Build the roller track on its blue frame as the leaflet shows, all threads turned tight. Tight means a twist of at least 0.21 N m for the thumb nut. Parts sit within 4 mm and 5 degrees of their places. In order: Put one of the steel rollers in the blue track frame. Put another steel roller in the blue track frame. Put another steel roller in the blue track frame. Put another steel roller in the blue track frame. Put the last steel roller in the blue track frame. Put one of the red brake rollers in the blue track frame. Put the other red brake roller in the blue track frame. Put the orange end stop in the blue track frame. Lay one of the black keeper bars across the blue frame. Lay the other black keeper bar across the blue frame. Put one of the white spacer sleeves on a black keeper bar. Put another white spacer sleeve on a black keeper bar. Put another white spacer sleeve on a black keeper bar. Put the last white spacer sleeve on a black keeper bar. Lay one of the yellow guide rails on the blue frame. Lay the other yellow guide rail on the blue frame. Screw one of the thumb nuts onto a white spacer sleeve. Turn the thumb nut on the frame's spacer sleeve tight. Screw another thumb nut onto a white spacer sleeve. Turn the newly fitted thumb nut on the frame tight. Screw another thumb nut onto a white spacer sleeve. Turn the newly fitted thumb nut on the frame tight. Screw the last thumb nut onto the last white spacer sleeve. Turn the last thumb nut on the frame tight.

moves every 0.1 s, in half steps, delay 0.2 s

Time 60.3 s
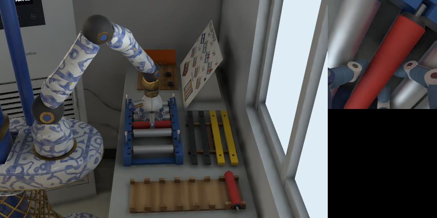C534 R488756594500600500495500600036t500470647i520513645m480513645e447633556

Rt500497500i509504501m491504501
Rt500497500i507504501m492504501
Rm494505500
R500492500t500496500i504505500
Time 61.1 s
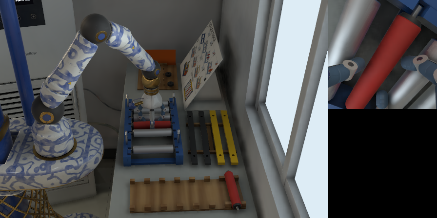C534 R489748593500600500498500600059t500464647i533520647m467519647e444631555

R559426438503542498500
R569442428503548498500i498498500
R575460422502550499500m501499500
R580474418501552497500i499499500
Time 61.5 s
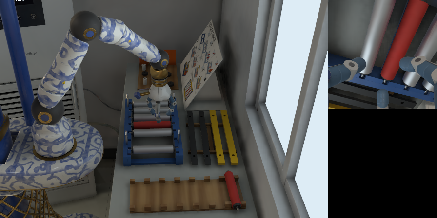C534 R502734579502600502528497596052t500466646i529517647m471517646e439628549

R581488417502550496500
R581498417502548496500
R581506417501544497500
R581512417501544497500
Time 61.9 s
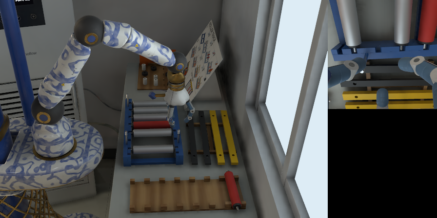C534 R517732564504600503557496582051t500466646i529516647m471517646e445631544

R581516417502550496500
R580518418502554496500
R581520419502554496500
R581522419502552496500
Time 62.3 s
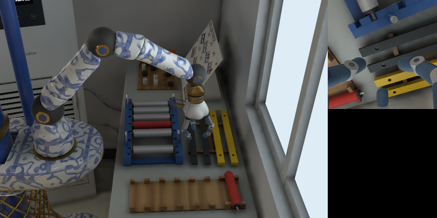C534 R536735545506600502584494553051t500466646i529516647m471517646e456640540

R582522418501550495500
R577522421501546495500
R571522427502544496500
R558518439502536496500
